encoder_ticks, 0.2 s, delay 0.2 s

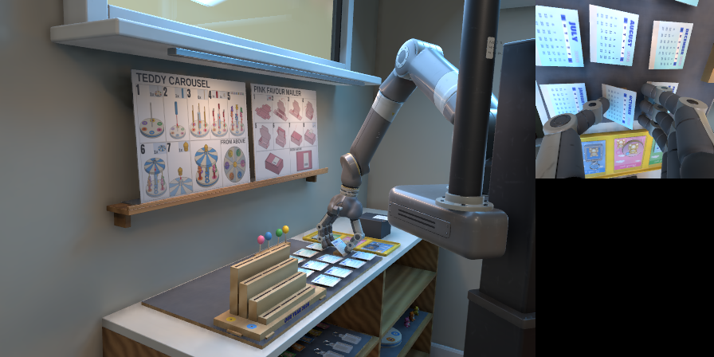R joints 11 56 13 93 -18 30 -42, 674 11 43, 12 10 -99, 77 62 15, 51, tips 0 -38 176, 30 35 178, 0 36 178, -30 36 178. Torso joints 801. Base. Camera -671 697 478, 94 -30 -14, -30 -95 3
2176,2682,2194,3106,1846,2390,1569,51,0,-38,176,30,35,178,0,36,178,-30,36,178,801,0,0,2048

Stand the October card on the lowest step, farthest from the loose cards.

2186,2677,2199,3122,1851,2369,1569,31,0,-32,176,30,23,178,0,23,178,-30,23,178,801,0,0,2048
